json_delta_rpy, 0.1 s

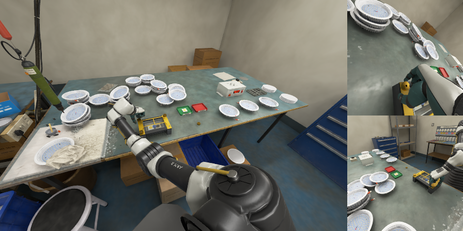R 657 -317 85, 0 0 -100, 50 -86 0, 20, tips 14 24 124, 14 75 126, 6 43 74, -10 40 66, -21 39 59. Base. Head -45 38. Camera 89 -65 643, 51 -56 -66, -70 -71 5

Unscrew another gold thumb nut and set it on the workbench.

{"arm": {"position": {"x": 1.5, "y": -9.3, "z": -0.3}, "grip": 0.18}}
